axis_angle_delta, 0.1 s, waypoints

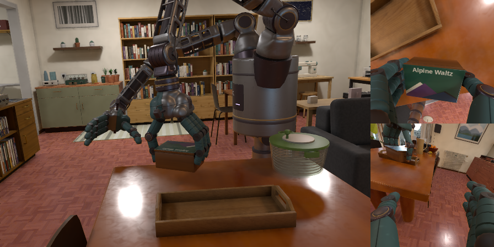R 842 105 103, 9 96 -26, 98 -4 20, 202, tips 0 -119 232, 37 117 234, 0 117 235, -37 117 234. L 607 508 125, -10 6 -99, 83 -54 -11, 145, tips 0 91 232, 37 -80 235, 0 -82 235, -37 -84 235. Camera 788 1448 466, -21 -95 -23, -97 23 -4

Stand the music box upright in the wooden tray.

right position: 0.0 0.0 0.0; rotation: -0.15 0.02 0.99 0.3; thumb: 0.0 -0.1 0.0; index: 0.0 0.0 0.0; middle: 0.0 0.0 0.0; ring: 0.0 0.0 0.0
left position: -0.8 2.8 0.8; rotation: 0.19 0.00 0.98 3.0; gripper: 13.1; thumb: 0.0 -2.5 0.1; index: 0.0 1.1 0.0; middle: 0.0 1.1 0.0; ring: 0.0 1.1 0.0
